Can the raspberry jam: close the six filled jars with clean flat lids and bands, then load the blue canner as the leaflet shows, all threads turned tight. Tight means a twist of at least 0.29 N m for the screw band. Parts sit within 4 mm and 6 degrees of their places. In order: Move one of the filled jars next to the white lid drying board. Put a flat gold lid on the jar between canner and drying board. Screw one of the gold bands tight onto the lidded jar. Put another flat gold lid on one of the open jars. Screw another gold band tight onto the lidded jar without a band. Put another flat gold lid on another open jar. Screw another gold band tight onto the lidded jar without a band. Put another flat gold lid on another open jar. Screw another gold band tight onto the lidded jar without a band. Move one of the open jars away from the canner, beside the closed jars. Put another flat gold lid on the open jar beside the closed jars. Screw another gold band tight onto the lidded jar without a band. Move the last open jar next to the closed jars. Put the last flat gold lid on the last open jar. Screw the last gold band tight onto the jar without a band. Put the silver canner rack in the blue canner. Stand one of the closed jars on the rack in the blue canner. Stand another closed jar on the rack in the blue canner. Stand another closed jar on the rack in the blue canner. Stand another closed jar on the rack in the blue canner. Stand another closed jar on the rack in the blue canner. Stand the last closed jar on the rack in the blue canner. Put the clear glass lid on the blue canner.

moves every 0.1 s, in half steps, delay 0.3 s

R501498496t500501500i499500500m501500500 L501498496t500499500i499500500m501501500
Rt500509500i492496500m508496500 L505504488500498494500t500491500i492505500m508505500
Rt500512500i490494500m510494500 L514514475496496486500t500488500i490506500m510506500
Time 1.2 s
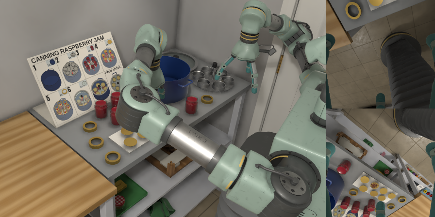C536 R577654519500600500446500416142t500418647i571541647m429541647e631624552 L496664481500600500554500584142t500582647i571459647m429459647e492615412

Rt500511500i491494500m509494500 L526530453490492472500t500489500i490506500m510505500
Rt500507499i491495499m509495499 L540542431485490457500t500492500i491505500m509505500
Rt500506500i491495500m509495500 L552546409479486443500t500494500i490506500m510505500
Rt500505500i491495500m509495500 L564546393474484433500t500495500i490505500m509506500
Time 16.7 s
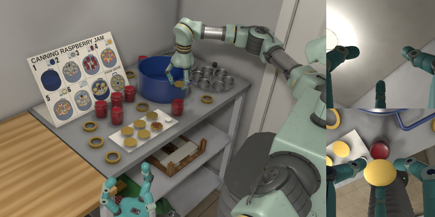C536 R527689563500600500598500481050t500467647i528516647m471517646e596628546 L493632370500400500542500591073t500545647i539478646m462477646e506658308

R500548500
R501564501
R501570501
R501566501
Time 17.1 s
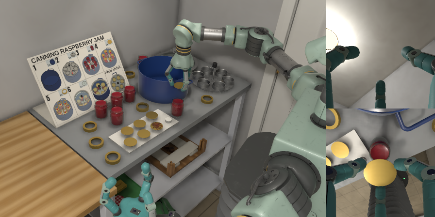C536 R527693563500600500598500481050t500467647i528516647m471517646e596631546 L493632370500400500542500591073t500545647i539478646m462477646e506658308

R501552499
R503538497
R503524497
R503516500
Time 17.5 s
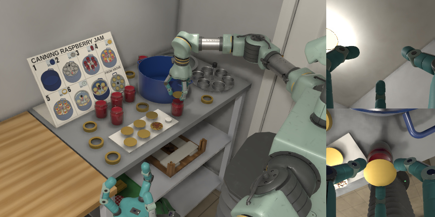C536 R527704563501600500598499481050t500467647i528516647m471517646e595636546 L493632370500400500542500591073t500545647i539478646m462477646e506658308

R503510500
R503506500t500501500i498500500m501499500
Ri499500500
Rt500499500i501500500m499500500
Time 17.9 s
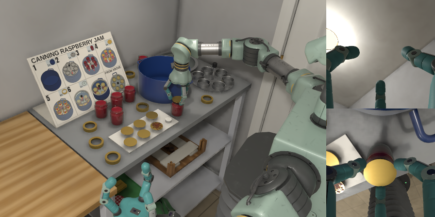C536 R527709563500600500598500481050t500467647i528516647m471517646e595640546 L493632370500400500542500591073t500545647i539478646m462477646e506658308

Rt500498500i502501500m498501500
Rt500496500i503502500m497502500
Rt500496500i504502500m497502500
Ri504502500
hold
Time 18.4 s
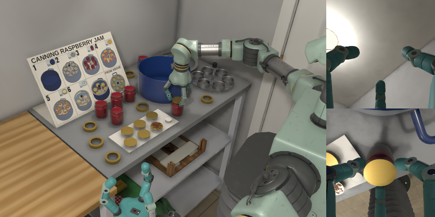C536 R527710563500600500598500481055t500464647i529517647m469518647e595641546 L493632370500400500542500591073t500545647i539478646m462477646e506658308

hold
hold
R503484500t500497500i503502500m497502500
R504470501
R518454510t500497500
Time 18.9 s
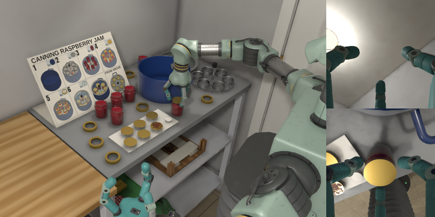C536 R527710563500600500598500481061t500462647i533519647m467519647e595641546 L493632370500400500542500591073t500545647i539478646m462477646e506658308

R534446522
R562442548500502500500
R587444568500504500500
R606456582500506500500
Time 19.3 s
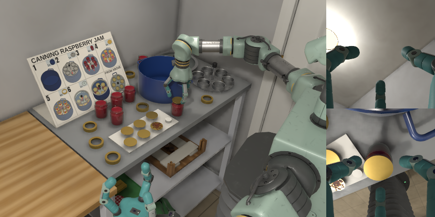C536 R529703565500600500598500481067t500458647i536521647m464521647e597637547 L493632370500400500542500591073t500545647i539478646m462477646e506658308

R614470589
R614494589500504500500
R608516584500504500500
R587546568500504500500
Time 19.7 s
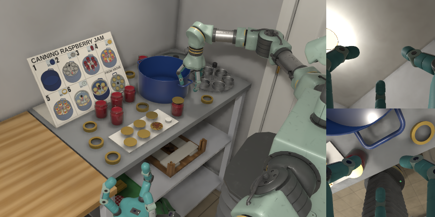C536 R546695579500600500598500479067t500458647i536521647m464521647e611632551 L493632370500400500542500591073t500545647i539478646m462477646e506658308

R563570549500504500500
R535590526
R518596510
R506584500
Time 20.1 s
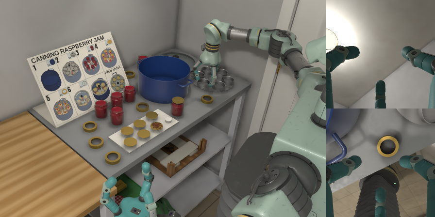C536 R562702592500600500597500476067t500458647i536521647m464521647e621636553 L493632370500400501542501591073t500545647i539478646m462477646e506658308

R503562497
R501534499
hold
hold
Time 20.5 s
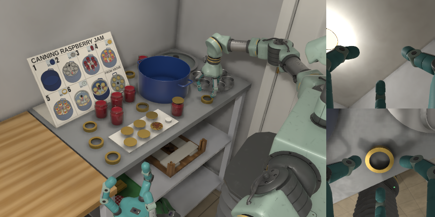C536 R564718593500600500597500476067t500458647i536521647m464521647e620644553 L493632370500400501542500591073t500545647i539478646m462477646e506658308

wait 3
R500496497
hold
hold
R500512497
R500528497
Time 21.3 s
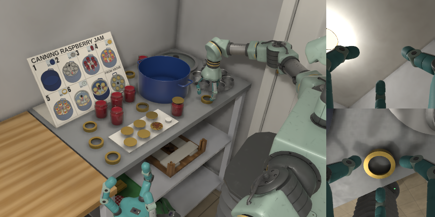C536 R564720593500600500597500476067t500458647i536521647m464521647e620645553 L493632370500400501542500591073t500545647i539478646m462477646e506658308

R501534499
R501526499
R501516499
R503510497t500501500i499499500m501500500
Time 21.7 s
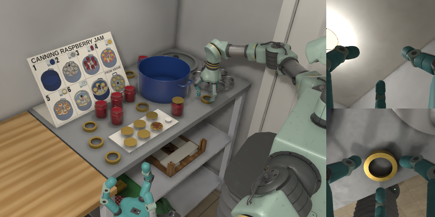C536 R564724593500600500597500476067t500458647i536521647m464521647e619647552 L493632370500400500542500591073t500545647i539478646m462477646e506658308

Rt500505499i494497499m505497499
Rt500503500i497498500m503499500
Rt500505500i496497500m504498500
Rt500504500i496498500m504498500
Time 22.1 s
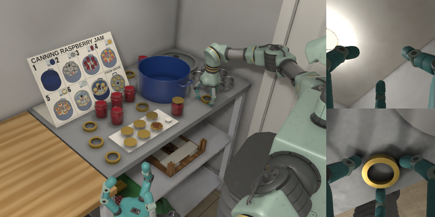C536 R564726593500600500597500476064t500460646i534520647m465520646e619649552 L493632370500400500542500591073t500545647i539478646m462477646e506658308

Rt500505500i496497500m504498500
Rt500501500i499500500m500500501
Rt500506498i491495497m508495498
R501494499t500513496i483490494m517490494
R501478499t500518494i477487490m523487490
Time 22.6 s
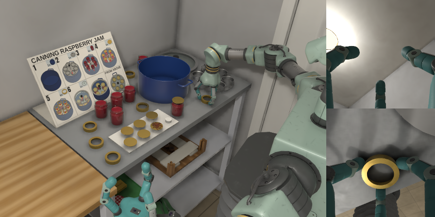C536 R564726593500600500597500476056t500464647i531518647m469518646e619649552 L493632370500400500542500591073t500545647i539478646m462477646e506658308

R501454499i478487491
R501418499500496500500m521488491
R500390494500488500500
R488380486500462500500m521488492
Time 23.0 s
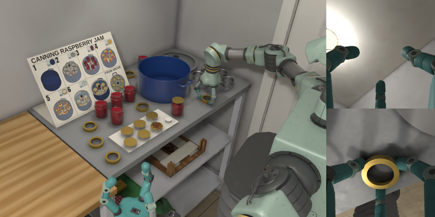C536 R564726593500600500597500476052t500466646i529517646m470517646e619648552 L493632370500400501542500591073t500545647i539478646m462477646e506658308

R476388476500434500500
R461410465500412500500
R453430460501406499500
R448448456500404497500
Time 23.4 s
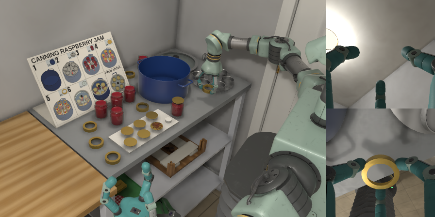C536 R563706592500600500599500490052t500466646i529516646m470517646e621637553 L493632370500400500542500591073t500545647i539478646m462477646e506658308

R448458453499404499500
R448466453499404499500
R448472453499404501500
R446478452500404500500
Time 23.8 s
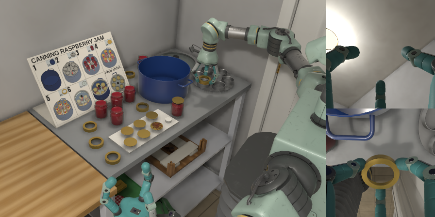C536 R555695586500600501592500539052t500466646i529516646m470517646e617631552 L493632370500400500542500591073t500545647i539478646m462477646e506658308

R443482449500404500500
R439486445500406500500
R436490445499406501500
R436498445499414501500
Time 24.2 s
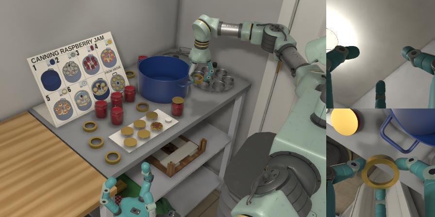C536 R544690577500600500546500589052t500466646i529516646m470517646e608626550 L493632370500400500542500591073t500545647i539478646m462477646e506658308

R441506449499426501500
R457514461500448500500
R475516474500468500500
R489512488
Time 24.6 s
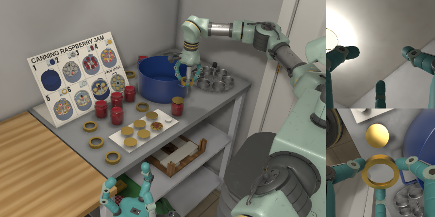C536 R532689567500600500492500600052t500466646i529516646m470517646e599625547 L493632370500400500542500591073t500545647i539478646m462477646e506658308

R498504496500494503500
hold
Ri478489492
R504498498500500500500
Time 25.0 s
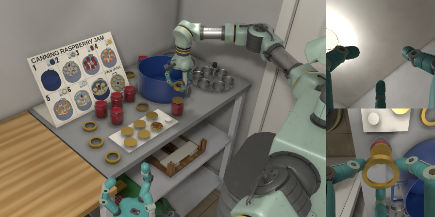C536 R527692563500600500472500596052t500466646i529516646m470517646e595626545 L493632370500400500542500591073t500545647i539478646m462477646e506658308

R501500499
R503510500
R503524500
R504548501
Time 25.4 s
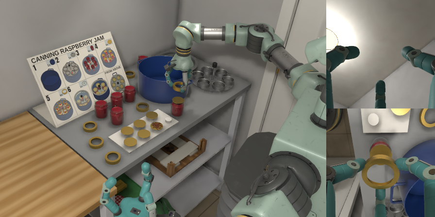C536 R527692563499600500472500596052t500466646i529517646m470517646e596626546 L493632370500400500542500591073t500545647i539478646m462477646e506658308

R504564501
R503564500
R503550500
R501534499
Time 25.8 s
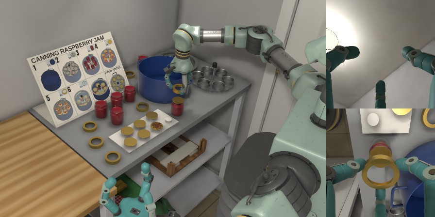C536 R527696563500600500472500596052t500466646i529517646m470517646e595628546 L493632370500400500542500591073t500545647i539478646m462477646e506658308

R503522500
R503514500
R503508500
R503504500
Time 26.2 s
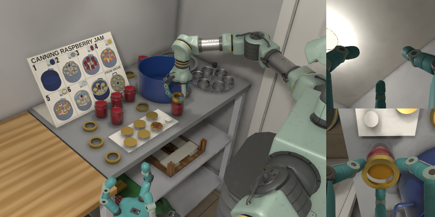C536 R527706563500600500472500596052t500466646i529517646m470517646e595634546 L493632370500400500542500591073t500545647i539478646m462477646e506658308

hold
Rm522489491
hold
hold
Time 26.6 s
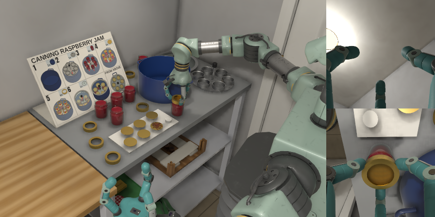C536 R527709563500600500472500596052t500466646i529517646m470517646e594636546 L493632370500400500542500591073t500545647i539478646m462477646e506658308

R501500499500512500500
R501502499500534500500
R503504500500562500500
R503504500500584500500
R503504500500598500500
R503504500500604500500
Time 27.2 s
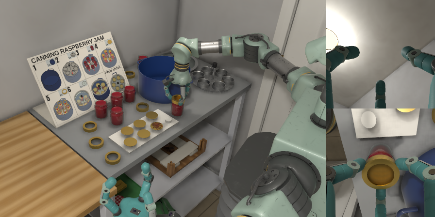C536 R527709563500600500484500599052t500466646i529517646m470518646e594636546 L493632370500400500542500591073t500545647i539478646m462477646e506658308

R506506500499606499500
R506506500499606499500
R506506500500606500500
R506504500500606500500
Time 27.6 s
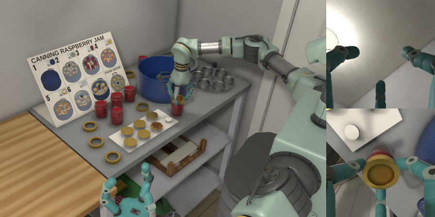C536 R526709563499600500534500594052t500466646i530517646m471518646e594637546 L493632370500400500542500591073t500545647i539478646m462477646e506658308

R506504500500606500500
R506506500497606500500
R504506498497606500500
R506506500499606499500
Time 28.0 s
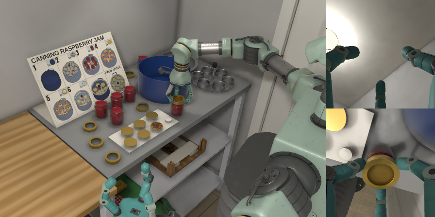C536 R526709563499600500584501554052t500466646i530516646m471518646e595638546 L493632369500400500542500591073t500545647i539478646m462477646e506658308

R506506500500606500500
R504506498500606500500t500516495i477490491m520488492
R504506498500606500500
R504506498497606500500
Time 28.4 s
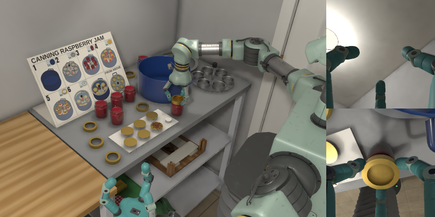C536 R526709563499600500599501483052t500466646i530516646m471518646e595641547 L493632370500400500542500591073t500545647i539478646m462477646e506658308

R504504498497604500500
R504506498497604500500
R504506498500606500500
R504504498500606500500
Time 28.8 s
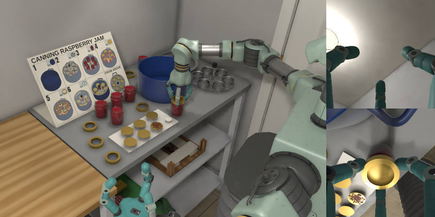C536 R527709563499600500568501427052t500466646i529517646m470517646e596643547 L493632370500400500542500591073t500545647i539478646m462477646e506658308

R503504500500606500500
R503506500497606500500
R504506498497606500500
R504506498499606501500
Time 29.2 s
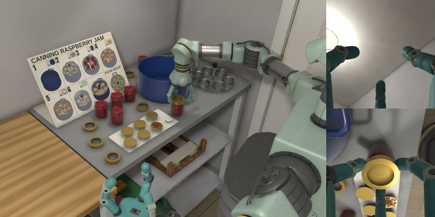C536 R527709563499600501518501402052t500466646i529517646m470517646e596644547 L493632370500400500542500591073t500545647i539478646m462477646e506658308

R504506498500606500500
R503504500500606500500
R503504500499606499500
R503506500499604501500
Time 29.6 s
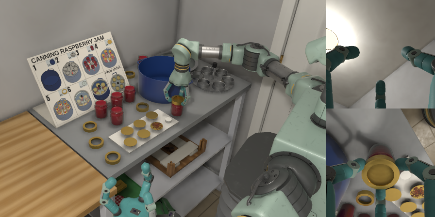C536 R527710563499600500454500411052t500466646i529517646m470517646e596646547 L493632370500400500542500591073t500545647i539478646m462477646e506658308

R503506500499594501500
R504504498500578500500
R503504500500550500500
R503504500500526500500
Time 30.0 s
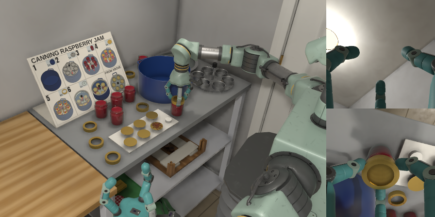C536 R526710563499600500407499464052t500466646i529517646m470517646e596649546 L493632369500400500542500591073t500545647i539478646m462477646e506658308

hold
R506504500500502500500
hold
Rm522489492
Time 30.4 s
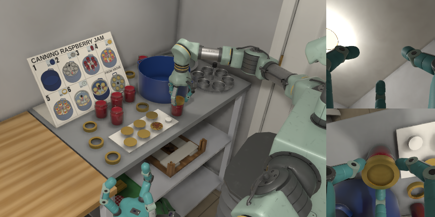C536 R526710563499600500400499492052t500466646i529517646m470517646e596650546 L493632370500400500542500591073t500545647i539478646m462477646e506658308

R503502500
R503490500t500515495i479490492m521490492
R504472498500498500500
R502446486500486500500
R501422466500468500500t500514496i480490493m520490493
R500404438500440500500
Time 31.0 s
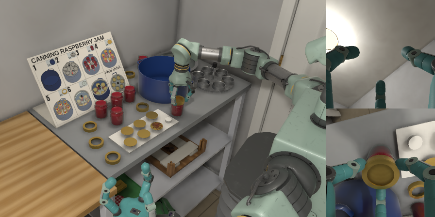C536 R527710563500600500400500492052t500466646i529517646m470517646e596650546 L493632370500400500542500591073t500545647i539478646m462477646e506658308

R498392418500416500500
R497392408500402500500
R497400408500396500500
R498412412500394500500
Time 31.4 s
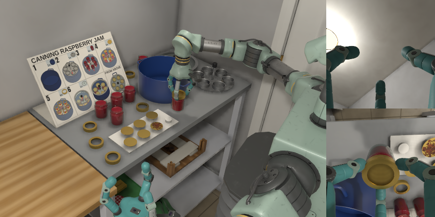C536 R526694554499600500408500461052t500466646i529517646m470518646e597640547 L493632370500400500542500591073t500545647i539478646m462477646e506658308

R498418418499394499500
R500422422499394499500
R499424424500394500500
R499428426500394500500
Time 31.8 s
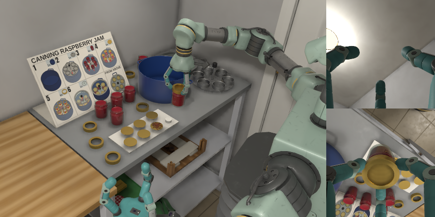C536 R525678538499600500451500413052t500467646i529518646m470518646e595628546 L493632370500400500542500591073t500545647i539478646m462477646e506658308

R499430429500394500500
R499432429500394500500
R499432429500394500500
R501434431499394499500
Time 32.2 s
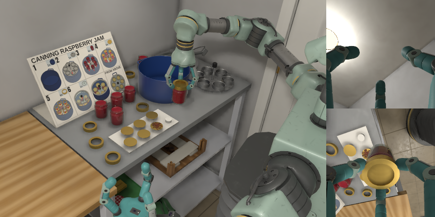C536 R524665525500600500516500401052t500467646i529518646m470518646e592617542 L493632370500400500542500591073t500545647i539478646m462477646e506658308

R499434432499394499500 L504498501
R499434432500396500500 L508508510500502500500t500499500i499500500m500501500
R501434431500396500500 L513518525500506500500
R501434431500394500500 L523524555500514500500
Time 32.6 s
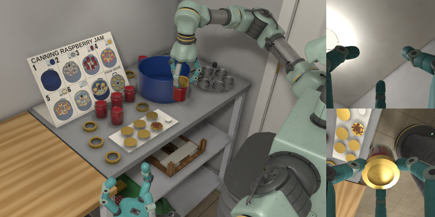C536 R524655514500600500568500426052t500467646i529518646m470518646e590609538 L493632370500400500542500591073t500545647i539478646m462477646e506658308

R499434429500394500500 L530520586500520500500
R499434429499394501500 L540512617500524500500
R499434426499394501500 L547504633500526500500e437546618
R500430425497394500500 L551498643499528501500
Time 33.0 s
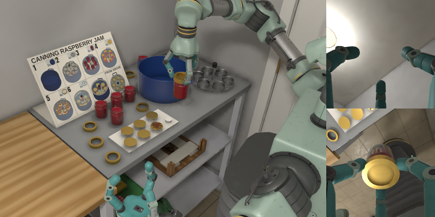C536 R523642499500600500600500492052t500467646i529518646m470518646e585596529 L495636378500400500548500588072t500544647i538477646m461478646e502665315

R501428421500394500500 L552496646499530501500
R500426416500394500500 L552496646499530501500
R500424411500394500500 L550496645499530501500e465524659
R499420402500394500500 L550496645499528501500e475516663
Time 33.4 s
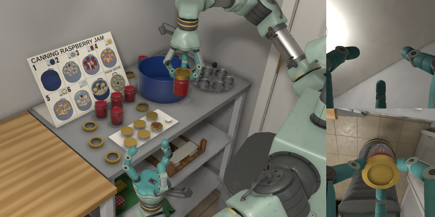C536 R522630486500600500583500555052t500467646i529518646m470518646e582587520 L503637403500400499563499578072t500544647i538477646m461478646e492673338

R499416397500396500500 L550496645499528501500e485506664
R499422400499408501500 L552494646497528500500
R498434409499426501500 L550486642497528500500
R501456431500448500500 L542466618497526500500
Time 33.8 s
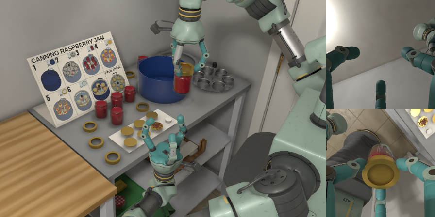C536 R521616468501600500532500595052t500467646i529518646m470518646e578577504 L512637429500400499576499565072t500544647i538477646m461478646e487677367

R502474453500468500500 L530444586499520501500
R503488476 L517434547
L508442521t500498500i498502500m502501500e487448529
R504496498500498500500 L504462504t500496500i496503500m505502500
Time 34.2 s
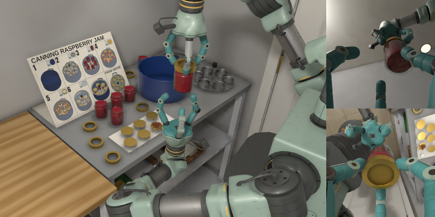C536 R520608455500600500497500600052t500467646i529518646m470518646e576572493 L519633449500400499585500553072t500544647i538477646m461478646e488676387

L503480500t500498500i498501500m502501500
Lt500495500i496502500m504502500
Lt500495500i496502500m504502500
Rt500513496i481489492m520491493 Lt500495500
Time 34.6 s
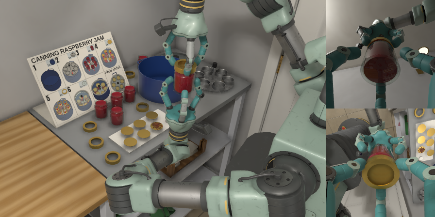C536 R520607453500600500492500600052t500467646i529518646m470518646e576571490 L520624454500400500586500551066t500541647i536479646m464480646e486667395

Lt500495500i496502500m504502500
Lt500495500i496502500m504502500
Lt500499500i496502500m500500501
Lt500499499i500501500m500501500
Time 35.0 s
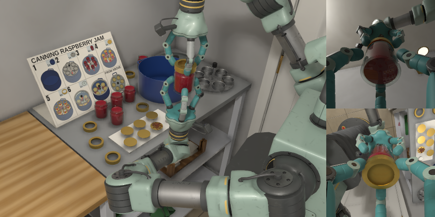C536 R520607453500600500492500600052t500466646i529517646m470518646e576571490 L520624454500400500586500551057t500535647i532481646m468481646e486667395

Lt500493498i493504498m508505498
R504498498 Lt500486496i486508495m516509494
R504498498500510500500t500517494i476488489m524488490 L503498500500502500500t500483495i481511493m520512493
R504498498500532500500i475487489m524487490
R504498501500562500500 Lm519511493
R504500501500594500500t500517494i474488489e490510508
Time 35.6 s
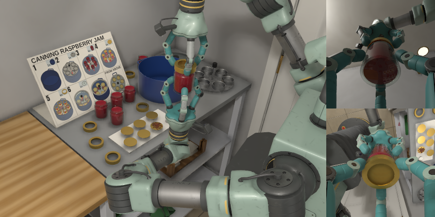C536 R520607453500600500493500600052t500467646i530517646m471518646e576571490 L520624453500400500586500551052t500533646i529483646m470482646e486667395

R506500500500616500500
R504500498501626501500
R504500498501628501500
R504500498501628501500
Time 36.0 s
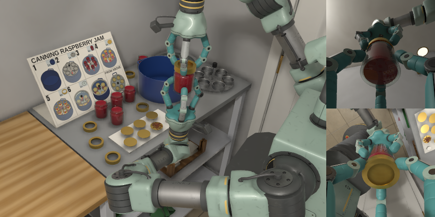C536 R520608453501600500525500597052t500467646i530517646m471518646e575571490 L520624453500400500587500550052t500533646i529483646m469483646e486667395

R504500498500628500500
R504498498500628500500
R503498500500628500500
R503500500500628500500
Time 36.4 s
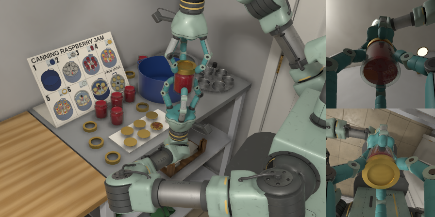C536 R520608453500600500591500541052t500467646i530517646m471518646e574572491 L520624453500400500587500550052t500533646i529483646m469483646e486667395

R506500500500628500500e489512506
R506500500501630501500
R506498500501630501500
R504498498501628501500
